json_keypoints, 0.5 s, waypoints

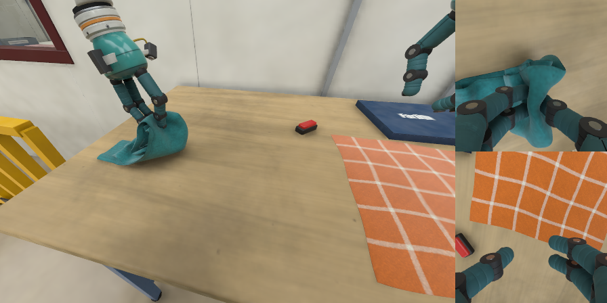R 500 -178 168, -1 1 -100, -93 -38 0, 37, tips 0 -27 145, 12 27 147, -12 26 147. L 432 259 87, -1 -29 -96, -14 -95 29, 4, tips 0 13 147, 12 -9 147, -12 -7 148. Base. Head 18 39. Camera 190 26 250, 74 24 -63, 31 -95 0
{"right": {"points": [500.7, -178.6, 288.3, 526.2, -167.1, 168.2, 473.4, -188.6, 168.4], "thumb": [0.0, -27.5, 145.2], "index": [11.5, 26.7, 146.5], "middle": [-11.5, 26.5, 146.7]}, "left": {"points": [433.3, 294.1, 201.5, 430.2, 247.5, 90.4, 433.5, 270.4, 83.3], "thumb": [0.0, 13.5, 146.9], "index": [11.5, -8.8, 146.8], "middle": [-11.5, -6.9, 147.7]}, "base": [0.0, 0.0, 0.000], "head": [0.311, 0.682]}

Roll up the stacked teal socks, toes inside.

{"right": {"points": [500.6, -178.5, 288.4, 526.3, -167.1, 168.3, 473.2, -188.6, 168.6], "thumb": [0.0, -27.9, 145.6], "middle": [-11.5, 26.6, 146.7]}, "left": {"points": [421.4, 357.3, 183.2, 430.3, 284.6, 87.6, 428.6, 301.3, 76.8], "thumb": [0.0, -3.7, 139.2], "index": [11.5, 2.2, 142.4], "middle": [-11.5, 5.9, 142.4]}, "head": [0.310, 0.680]}
